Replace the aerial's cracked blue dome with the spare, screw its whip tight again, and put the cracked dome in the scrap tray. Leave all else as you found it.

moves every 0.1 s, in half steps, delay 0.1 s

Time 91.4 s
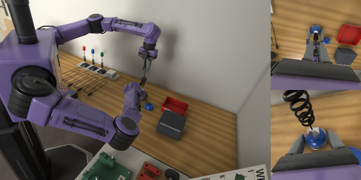C535 R526652457533564569590500457071e500602336 L526605455500600500591500459019e450556490

L501498502500338500500
L501498502500338500500
L501500502500338500500e491460480
L500500500500338500500
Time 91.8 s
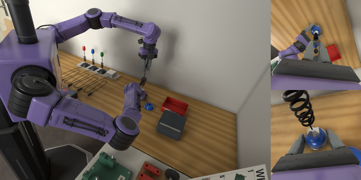C535 R526652457533564569590500457071e500602336 L526605455500600500586500552019e448547487

L498500501500338500500e492464477
L498498501500338500500
L498498501500338500500
L501498502500338500500e493464469
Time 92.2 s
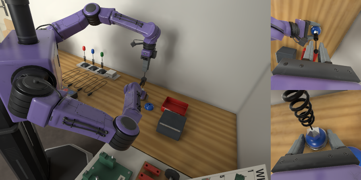C535 R526652457533564569590500457071e500602336 L525605455500600500517500599019e447541483

L501500502500338500500
L501500502500338500500
L500500500500338500500e493468462
L500498500500338500500
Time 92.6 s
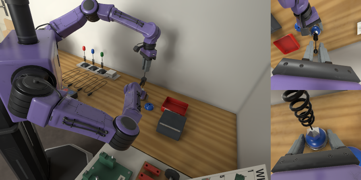C535 R526652457533564569590500457071e500602336 L525605455500600500437500577019e446536477

L500498500500338500500
L501498502500338500500e495474457
L501500502500338500500
L501500502499346498500
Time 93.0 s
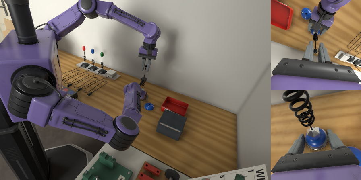C535 R526652457533564569590500457071e500602336 L525605455499600500401499513019e445532472

L501500502502386499500
hold
L500498500500472500500
hold
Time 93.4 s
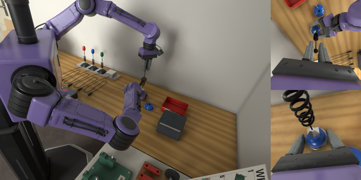C535 R526652457533564569590500457071e500602337 L525605455500600500410500456019e445530466

L500500500
L500500500
L500500500500500500481
hold
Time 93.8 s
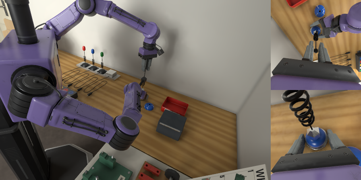C535 R526652457533564569590500457071e500602336 L526604455500600500411500454010e445529466

hold
hold
L500500500500508500500
L500500500500548500500e500508519
L500500500500594500500
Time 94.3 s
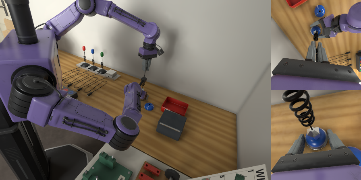C535 R526652457533564569590500457071e500602336 L526604455500600500409500459010e445530466

L500500500500632500500
L500500500500650500500e504522547
L500500500500658500500
L499500498500660500500
